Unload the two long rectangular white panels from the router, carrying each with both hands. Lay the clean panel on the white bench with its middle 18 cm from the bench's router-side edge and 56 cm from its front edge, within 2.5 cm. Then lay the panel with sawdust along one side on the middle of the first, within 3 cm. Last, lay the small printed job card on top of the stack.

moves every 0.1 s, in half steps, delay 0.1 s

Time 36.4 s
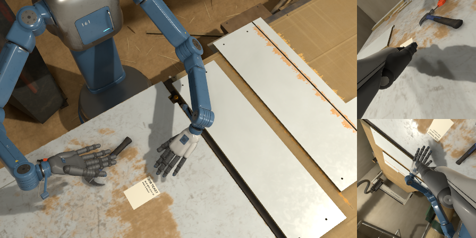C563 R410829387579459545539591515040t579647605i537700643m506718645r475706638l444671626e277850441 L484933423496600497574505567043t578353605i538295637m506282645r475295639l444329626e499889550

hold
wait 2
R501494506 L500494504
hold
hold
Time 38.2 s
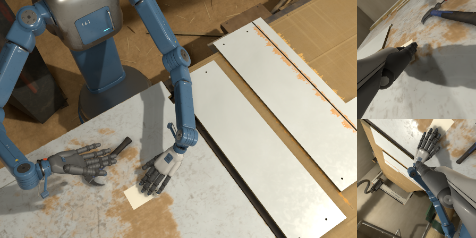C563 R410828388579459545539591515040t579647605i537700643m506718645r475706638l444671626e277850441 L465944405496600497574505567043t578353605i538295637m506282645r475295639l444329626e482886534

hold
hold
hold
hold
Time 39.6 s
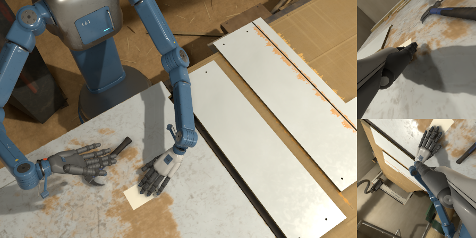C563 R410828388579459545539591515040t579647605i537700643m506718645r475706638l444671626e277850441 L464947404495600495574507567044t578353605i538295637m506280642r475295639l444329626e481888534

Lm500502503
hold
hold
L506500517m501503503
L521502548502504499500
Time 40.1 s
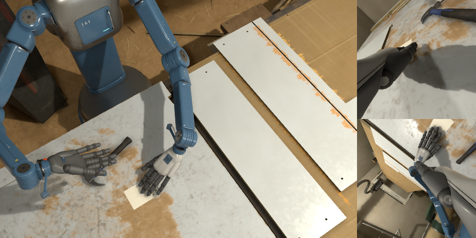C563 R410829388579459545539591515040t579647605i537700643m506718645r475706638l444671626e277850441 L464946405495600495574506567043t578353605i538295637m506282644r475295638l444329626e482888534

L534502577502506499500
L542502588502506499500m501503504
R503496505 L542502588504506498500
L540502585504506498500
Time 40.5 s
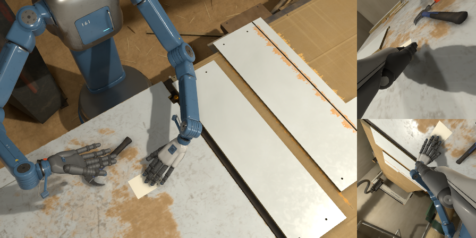C563 R411828388579459545539591515040t579647605i537700643m506718645r475706638l444671626e277850441 L471946419496600495576507564043t578353605i538295637m506281644r475295638l444329626e488894545

L538502584504506500500
L539504586506506499500
L541504587506506499500
L541502587506508499500
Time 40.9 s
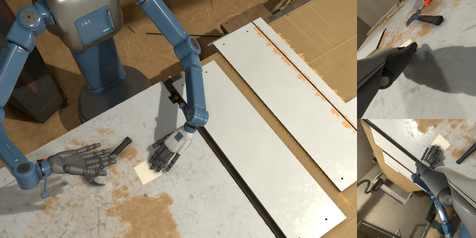C563 R410829388579459545539591515040t579647605i537700643m506718645r475706638l444671626e277850441 L479947437496600495579507561043t578353605i538295637m506281643r475295638l444329626e498900564

L540502587
L532504586505506497500
L525504585505506497500
L515504586505508497500m501505505
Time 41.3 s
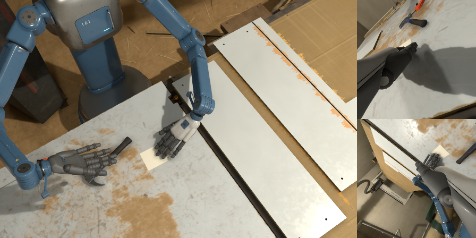C563 R411828388579459545539591515040t579647605i537700643m506718645r475706638l444671626e277850441 L486947454496600495581506558044t578353605i538295637m506280643r475295638l444329626e504902579

L503504585505512497500
L493504583505516497500m502506507
L481504582505520497500m503507507
L469504584505520497500m503507507
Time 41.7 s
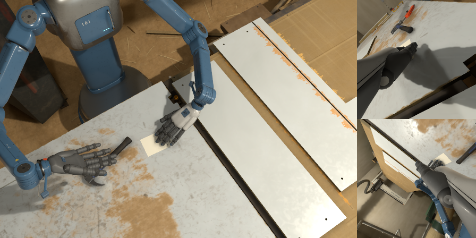C563 R410828388579459545539591515040t579647605i537700643m506718645r475706638l444671626e277850441 L485947468495600495585506552044t578353605i538295637m505280642r475295639l444329626e507903589

L459504582505522497500m503507508
L453506578505522497500m503507508
L448506572507522497500m503507508
L441504562507522497500
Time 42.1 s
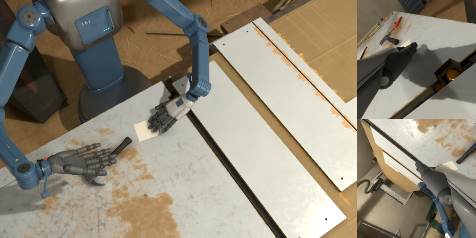C563 R411828388579459545539591515040t579647605i537700643m506718645r475706638l444671626e277850441 L476947485494600496592507538043t578353605i538295637m505282644r475295638l444329626e508905603

L437504550507520497500m504507508
L432506535505518496500
L426506522505514496500
L419504507505512496500
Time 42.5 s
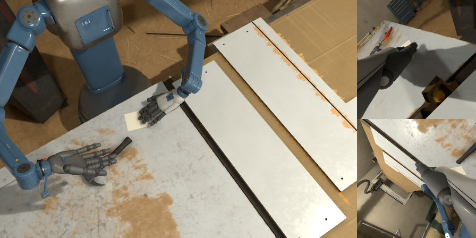C563 R411829388579459545539591515040t579647605i537700643m506718645r475706638l444671626e277850441 L464947491493600497596507529043t578353605i538295637m506282645r475295638l444329626e507906605

L416504496504510494500
L413504484504510494500
L412502478504510494500
L409502477503510492500
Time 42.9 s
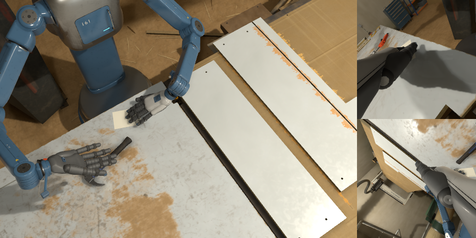C563 R411828388579459545539591515040t579647605i537700643m506718645r475706638l444671626e277850441 L446947489492600498597508522042t578353605i538295637m509283645r475295638l444329626e501911597

L409502477503510492500m500505506
L409502477501510493500m499505506
L411502476501510493500m498505506
L411502476501510493500
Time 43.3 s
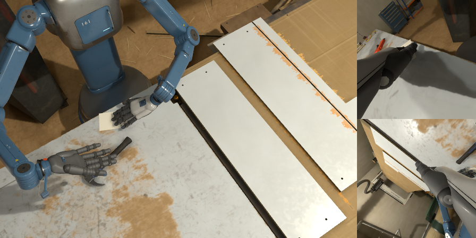C563 R411829388579459545539591515040t579647605i537700643m506718645r475706638l444671626e277850441 L430947484493600499598507517043t578353605i538295637m508282645r475295638l444329626e496913589

L411502476501508493500m498505505
L409502477501508493500
L410502479499508494500
L410502479499510494500
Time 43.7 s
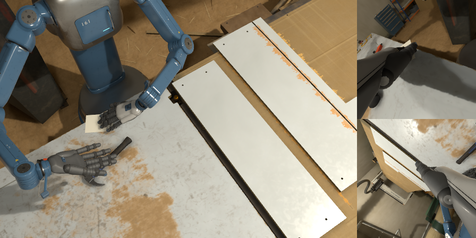C563 R411829388579459545539591515040t579647605i537700643m506718645r475706638l444671626e277850441 L410946479493600500599507510042t578353605i538295637m506283645r475295638l444329626e485916575

L427502482
L460502490
L488502499
hold
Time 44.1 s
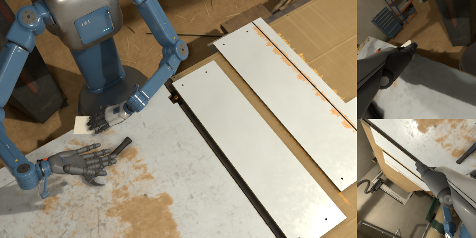C563 R410829388579458545539591515040t579647605i537700643m506718645r475706638l444671626e277850441 L400946476493600500600507507043t578353605i538295637m506282645r475295639l444329626e480916569

Lm499504505
L501496502500500500500
L501480502500502496500
L503462501
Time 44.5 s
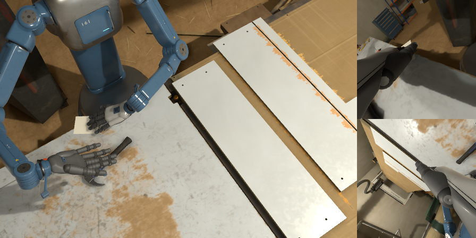C563 R411829388579459545539591515040t579647605i537700643m506718645r475706638l444671626e277850441 L400945476493600500599507507041t578353605i538295637m505285648r475295639l444329626e480916570

L508444498501498493500
L519442498501494497500m501497497
L538438495501486497500m501496495
L553438495501478497500
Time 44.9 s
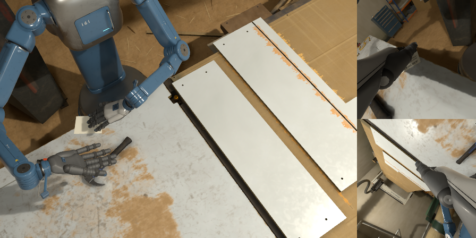C563 R410829388579459545539591515040t579647605i537700643m506718645r475706638l444671626e277850441 L404934475496600500599504511042t578353605i538295637m506284647r475295639l444329626e483912566

L563438492500474496500
L567438492502474495500
L567438492502474495500
L565442491500474496500
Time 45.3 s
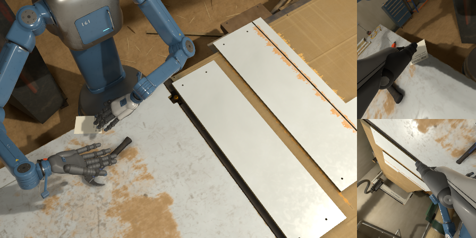C563 R411828388579459545539591515040t579647605i537700643m506718645r475706638l444671626e277850441 L417922473499600500596501529043t578353605i538295637m506282645r475295639l444329626e491908568

L544460495501482497500
L520482499
hold
hold
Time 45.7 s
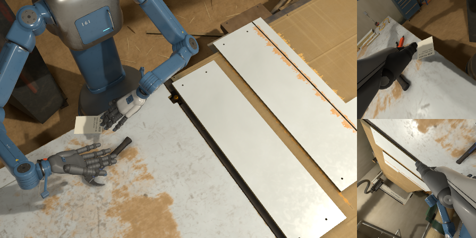C563 R411829388579459545539591515040t579647605i537700643m506718645r475706638l444671626e277850441 L423917472499600500593501537043t578353605i538295637m506282645r475295639l444329626e494906568

hold
hold
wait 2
L502500504
hold
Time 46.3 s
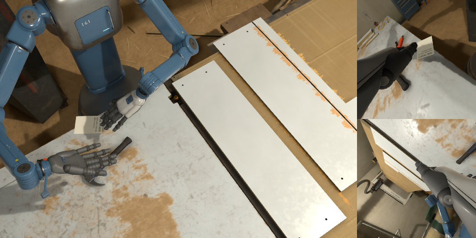C563 R411829388579459545539591515040t579647605i537700643m506718645r475706638l444671626e277850441 L423917472500600500593500537043t578353605i538295637m506282645r475295639l444329626e494906568

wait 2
Lt503502501i499502502m500501501l499497496
Lt524522513i495512513m499527522r500509509
Lt532561539i489530526m499594532r503560532l502523516
Lt506600560i487540528m501641490r507624511l514580519
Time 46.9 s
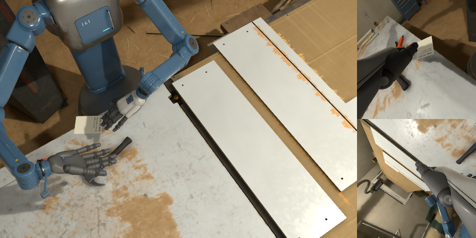C563 R411829388579459545539591515040t579647605i537700643m506718645r475706638l444671626e277850441 L423917473500600500593500537041t585358609i536301644m506289651r475297641l444329626e494906568

Lt446623559i489537521m503618437r510629456l524611481
Lt415605532i495523510m504556432r508579427l520584442
Lt439557509r504524449l517532443
Lt476526497m501501491r501503484l507502475
